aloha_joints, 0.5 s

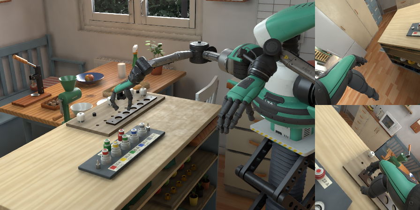R joints 93 92 -87 105 -122 71 -118, 471 -532 107, 0 0 -100, 72 -69 0, 40, tips 15 19 124, 24 74 125, 6 74 126, -10 40 66, -22 39 60. L joints 108 58 -67 121 80 -98 60, 443 170 298, 0 0 -100, -100 0 0, 96, tips 15 12 123, 21 -106 124, 4 -106 125, -13 -107 122, -28 -104 102. Torso joints 262. Base. Camera 1123 884 747, -47 -80 -38, -86 52 -2
[1.887, 1.012, -1.177, 2.120, 1.389, -1.703, 1.052, 1.00, 0.015, 0.012, 0.123, 0.021, -0.106, 0.124, 0.004, -0.106, 0.125, -0.013, -0.107, 0.122, -0.028, -0.104, 0.102, 1.630, 1.606, -1.525, 1.832, -2.134, 1.236, -2.053, 0.42, 0.015, 0.019, 0.124, 0.024, 0.074, 0.125, 0.006, 0.074, 0.126, -0.010, 0.040, 0.066, -0.022, 0.039, 0.060, 0.262, 0.000, 0.000, 0.000]

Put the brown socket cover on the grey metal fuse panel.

[1.891, 1.010, -1.175, 2.118, 1.390, -1.707, 1.051, 1.00, 0.015, 0.012, 0.123, 0.021, -0.106, 0.124, 0.004, -0.106, 0.125, -0.013, -0.107, 0.122, -0.028, -0.104, 0.102, 1.703, 1.860, -1.604, 1.825, -2.115, 1.182, -2.143, 0.41, 0.015, 0.019, 0.124, 0.024, 0.074, 0.125, 0.006, 0.074, 0.125, -0.010, 0.040, 0.065, -0.021, 0.039, 0.060, 0.261, 0.000, 0.000, 0.000]
